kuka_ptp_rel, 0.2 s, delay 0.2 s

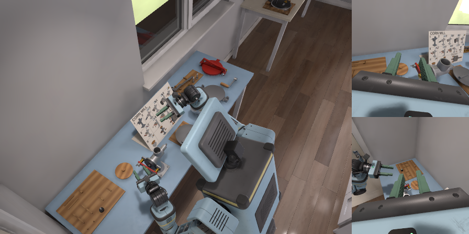R joints 99 21 -29 105 -103 80 -7, 520 -34 509, 43 82 -38, 90 -36 23, 30. L joints 41 15 1 143 -150 81 -3, 500 206 310, 90 -37 -24, -40 -91 -11, 46. Torso joints 442. Base. Camera 0 580 1561, 34 -50 -80, -83 -55 -1

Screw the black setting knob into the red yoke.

R: PTP_REL {A1 0.10, A2 -0.06, A3 -0.06, A4 0.17, A5 -0.09, A6 0.05, A7 0.22}
L: PTP_REL {A1 -0.11, A2 0.07, A3 0.20, A4 0.17, A5 0.18, A6 0.02, A7 0.01}
SET_base({forward 11.6, left 3.4, turn_left 5.41})
